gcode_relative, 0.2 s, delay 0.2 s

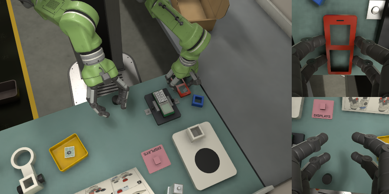R 530 -20 173, 54 13 -83, 23 -97 0, 36, tips 18 -26 147, 18 26 147, -18 26 147, -18 -26 147. L 420 265 15, 0 0 -100, 11 -99 0, 41, tips 18 28 147, 18 -30 147, -18 -29 147, -18 28 147. Base. Camera 843 -41 792, -45 18 -88, 29 96 5

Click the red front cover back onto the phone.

T2 G91 G1 X0.2 Y0.4 Z11.6 A0.0 B0.0 C0.0 S24.9
